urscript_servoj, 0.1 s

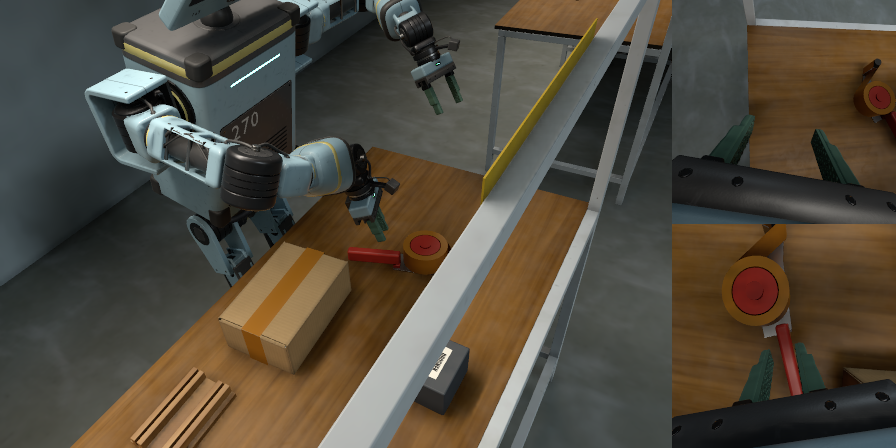R joints 103 13 -117 107 63 -60 -94, 413 0 114, 30 12 -95, 34 -94 -1, 28. L joints 85 92 -79 130 -108 57 28, 403 391 253, 53 -14 -84, -26 -97 0, 70. Torso joints 506. Base. Camera 918 -818 967, -47 60 -65, 83 54 -10
servoj([1.7953, 0.2258, -2.0454, 1.8749, 1.0960, -1.0540, -1.6488]) # right
rq_move(190) # right
servoj([1.4758, 1.6035, -1.3716, 2.2704, -1.8792, 0.9869, 0.4934]) # left
rq_move(93) # left
set_torso([0.506])
set_base([0.000, 0.000, 0.0000])

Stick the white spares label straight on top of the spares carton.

servoj([1.8777, 0.3261, -1.9916, 1.9944, 1.1213, -1.0853, -1.5636]) # right
servoj([1.4778, 1.6031, -1.3698, 2.2725, -1.8800, 0.9898, 0.4957]) # left
set_base([0.000, 0.000, -0.0002])
